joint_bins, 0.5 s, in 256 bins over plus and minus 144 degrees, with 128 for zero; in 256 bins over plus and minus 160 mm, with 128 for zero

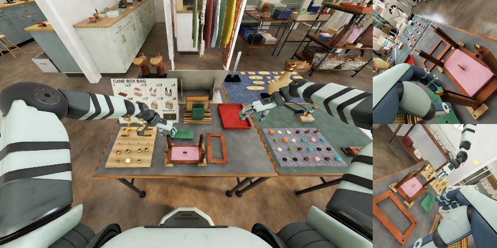R joints 129 44 19 71 -6 -75 -103, 522 -307 240, -2 16 -99, -3 99 16, 81, tips 13 -10 103, 18 89 104, 3 89 105, -11 90 102. L joints 122 21 24 93 -7 -32 -91, 509 97 130, 4 0 -100, -1 100 0, 30, tips 12 -18 105, 20 -60 105, 5 -61 106, -8 -34 56. Torso joints 742. Base. Head 0 50. Camera 134 -2 678, 63 0 -77, 0 -100 0

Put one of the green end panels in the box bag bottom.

130 126 133 147 137 168 149 255 128 128 128 128 128 128 128 128 128 128 128 128 142 140 121 136 129 117 121 95 128 128 128 128 128 128 128 128 128 128 128 128 128 128 128 128 128 128
